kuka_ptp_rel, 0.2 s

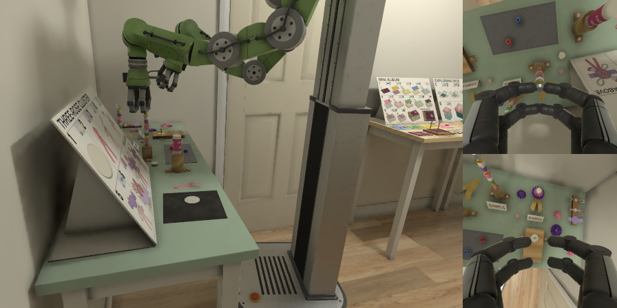R joints 8 -13 42 96 42 -123 102, 531 -261 215, 42 -6 -91, 34 -91 22, 22, tips 18 -19 131, 18 19 131, -18 19 131, -18 -19 130. L joints -22 19 39 45 133 129 65, 569 3 162, 1 0 -100, 0 100 0, 9, tips 18 12 130, 18 -13 130, -18 -6 130, -18 6 130. Torso joints 790. Base. Camera 336 1015 378, -8 -94 -33, -100 7 4

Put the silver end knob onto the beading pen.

R: PTP_REL {A1 -0.01, A2 0.07, A3 -0.04, A4 0.08, A5 0.09, A6 -0.16, A7 0.10}
L: PTP_REL {A1 -0.71, A2 -0.28, A3 2.42, A4 -3.18, A5 1.09, A6 -1.37, A7 -22.63}
L: GRIP(0.0)
